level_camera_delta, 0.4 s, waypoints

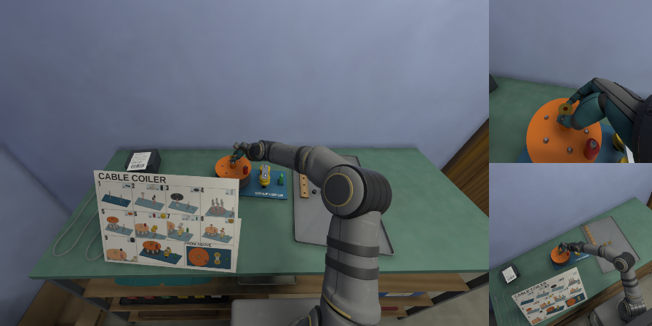R -44 532 615, -65 75 10, 16 1 99, 12, tips 13 21 104, 13 54 105, 6 37 56. Base. Camera 675, 0 68 74, 100 0 0

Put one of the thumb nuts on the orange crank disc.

R500508500500500500488t500505499i501494499m500500500 B500500500
